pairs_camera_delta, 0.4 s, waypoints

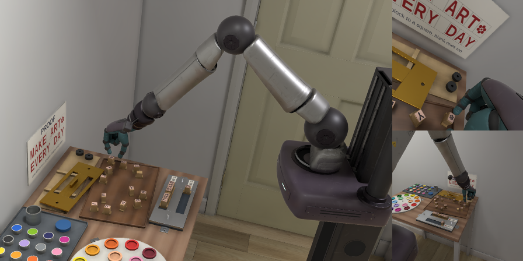R -259 70 1688, -14 85 50, -89 -33 31, 13, tips 15 27 125, 16 66 126, 6 43 74, -10 40 66, -21 40 59. Base. Camera 1005, 14 -85 -51

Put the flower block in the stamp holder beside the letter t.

position x=-10 y=+0 z=+10 rotation rx=+0.0 ry=+0.2 rz=+0.6 grip=+1 thumb thumb_x=+0 thumb_y=+0 thumb_z=+0 index index_x=+0 index_y=+1 index_z=+0 middle middle_x=-1 middle_y=+0 middle_z=-1 ring ring_x=+0 ring_y=+0 ring_z=+0 little little_x=+0 little_y=+0 little_z=+0 | base forward=+0 left=+0 turn_left=+0.0
